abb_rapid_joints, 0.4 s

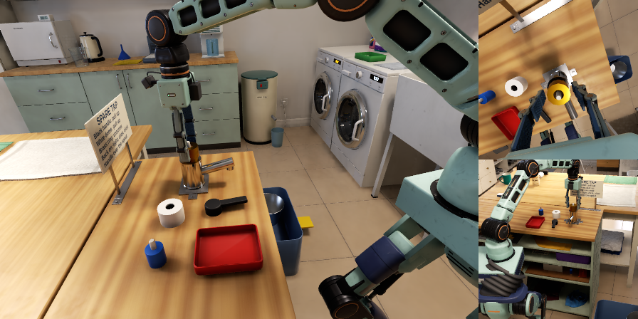R joints 27 47 -16 59 12 76 160, 546 -358 902, -1 1 -100, -36 -93 0, 65. Torso joints 241. Base. Camera 563 258 1206, -21 -84 -50, -96 27 -4
MoveAbsJ [26.7,47.2,-16.2,58.7,12.1,76.2,160.2], vmax, fine, tool0;
g_MoveTo 64.8;
Set_torso [241.5];
Set_base [0.0,0.0,0.0];

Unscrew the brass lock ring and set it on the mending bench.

MoveAbsJ [26.5,47.3,-16.9,58.6,12.8,76.4,171.8], vmax, fine, tool0;
Set_base [0.0,0.1,0.0];
